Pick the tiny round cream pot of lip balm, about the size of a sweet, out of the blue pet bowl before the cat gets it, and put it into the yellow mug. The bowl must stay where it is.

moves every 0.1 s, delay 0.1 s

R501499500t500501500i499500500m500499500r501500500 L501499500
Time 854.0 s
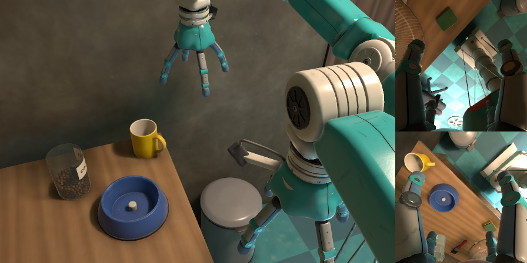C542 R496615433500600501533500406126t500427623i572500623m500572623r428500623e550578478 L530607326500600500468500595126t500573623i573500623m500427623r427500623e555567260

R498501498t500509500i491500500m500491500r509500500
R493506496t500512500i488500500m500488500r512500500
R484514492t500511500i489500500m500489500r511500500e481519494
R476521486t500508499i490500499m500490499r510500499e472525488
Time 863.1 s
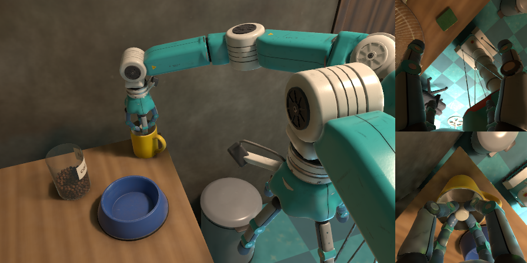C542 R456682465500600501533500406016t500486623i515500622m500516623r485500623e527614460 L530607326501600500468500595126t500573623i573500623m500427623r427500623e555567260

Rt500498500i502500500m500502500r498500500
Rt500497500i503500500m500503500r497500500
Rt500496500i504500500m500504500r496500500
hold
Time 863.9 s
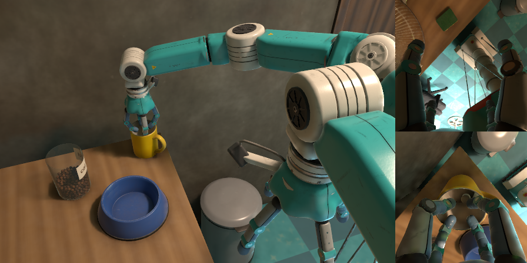C542 R456682465500600500533500406028t500480623i520500623m500521624r480500624e527614460 L530607326501600500468500595126t500573623i573500623m500427623r427500623e555567260

R500492500
R501484500t500496500i504500500m500503500r496500500
R503471500t500488500i512500500m500512501r488500500
R505460498m500511501e507485513
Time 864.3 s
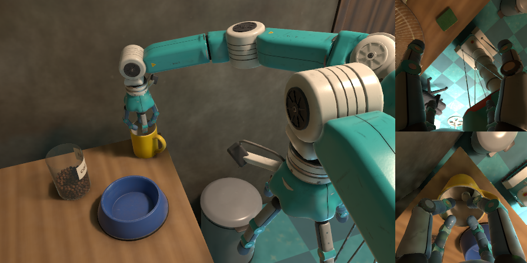C542 R456679465500600501534500406030t500479623i521500624m500522623r479500624e527612461 L530607326501600500468500595126t500573623i573500623m500427623r427500623e555567260

R508456496m500508500
R512457495
R513462495
R513471494499500500500
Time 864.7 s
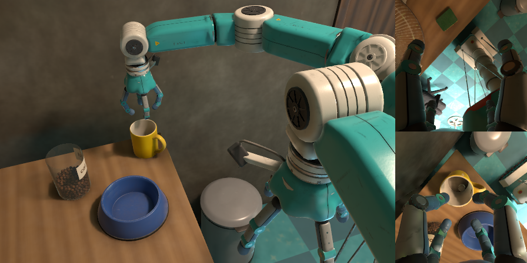C542 R459661463500600501534501406051t500468623i532500624m500532623r468500624e532604468 L530607326501600500468500595126t500573623i573500623m500427623r427500623e556567260

R511481495m500501500
R508489497
R504495499
R501497500
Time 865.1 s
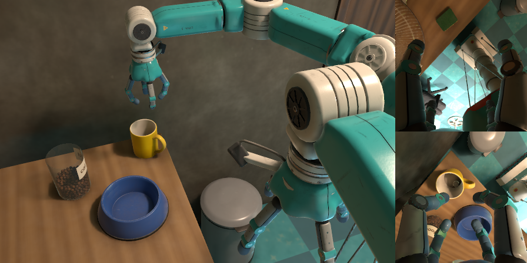C542 R464652461500600501534501406052t500468623i532500624m500533623r468500624e536599472 L530607326501600500468500595126t500573623i573500623m500427623r427500623e555567260

hold
hold
hold
hold
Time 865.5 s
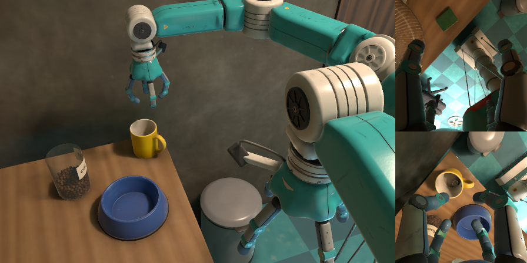C542 R464652461500600501534500406052t500468623i532500624m500533623r468500624e536599472 L530607326501600500468500595126t500573623i573500623m500427623r427500623e555567260

hold
hold
hold
hold
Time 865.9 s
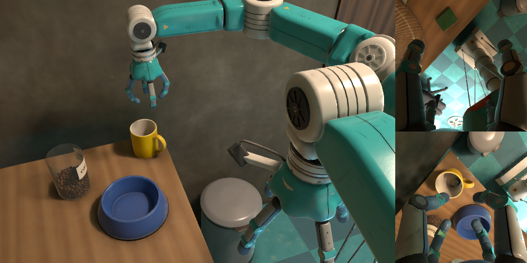C542 R464652461500600501534500406052t500468623i532500624m500533623r468500624e536599472 L530607326501600500468500595126t500573623i573500623m500427623r427500623e555567260

done
